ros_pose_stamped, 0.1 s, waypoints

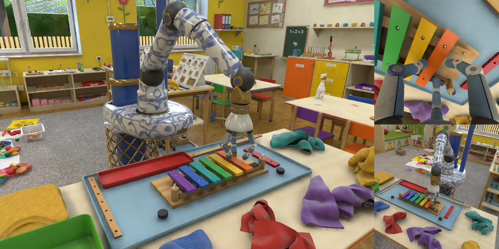R 562 -9 73, 0 -1 -100, 17 99 -1, 42, tips 0 -29 146, 25 14 147, -25 14 147. Base. Camera 1041 -669 466, -70 63 -34, 67 74 1
pose: {position: {x: 0.5622, y: -0.0093, z: 0.0732}, orientation: {x: 0.085, y: 0.996, z: -0.005, w: 0.001}}
gripper: {position: 0.0422}
thumb: {thumb_x: 0.0000, thumb_y: -0.0293, thumb_z: 0.1464}
index: {index_x: 0.0254, index_y: 0.0141, index_z: 0.1470}
middle: {middle_x: -0.0251, middle_y: 0.0142, middle_z: 0.1467}
base: {forward: 0.0000, left: 0.0000, turn_left: 0.000}

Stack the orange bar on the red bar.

pose: {position: {x: 0.5624, y: -0.0092, z: 0.0627}, orientation: {x: 0.085, y: 0.996, z: -0.007, w: 0.000}}
gripper: {position: 0.0420}
thumb: {thumb_x: 0.0000, thumb_y: -0.0297, thumb_z: 0.1469}
index: {index_x: 0.0249, index_y: 0.0141, index_z: 0.1466}
middle: {middle_x: -0.0253, middle_y: 0.0142, middle_z: 0.1467}
base: {forward: 0.0007, left: 0.0005, turn_left: 0.000}
